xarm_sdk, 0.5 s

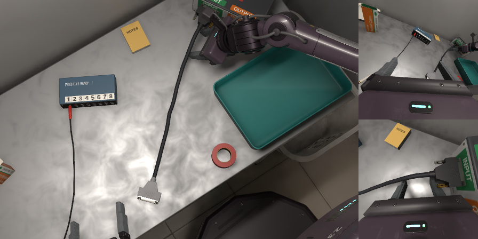R 615 -150 22, 51 24 -82, 42 -91 0, 60. L 399 306 119, 80 -42 -44, -26 -89 37, 110. Base. Camera 254 189 1177, 20 -15 -97, -61 -80 0
right.set_servo_cartesian([615.4, -149.6, 21.8, -179.8, -34.6, 25.0])
right.set_gripper_position(467)
left.set_servo_cartesian([398.7, 305.6, 119.2, 139.8, -54.9, 18.3])
left.set_gripper_position(850)
base.move(0.0, 0.0, 0.0)

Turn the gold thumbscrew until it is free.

right.set_servo_cartesian([589.0, -161.1, 58.8, -180.0, -35.0, 25.2])
right.set_gripper_position(466)
left.set_servo_cartesian([398.2, 305.0, 119.9, 139.8, -55.0, 18.3])
base.move(-0.1, 0.0, 0.0)
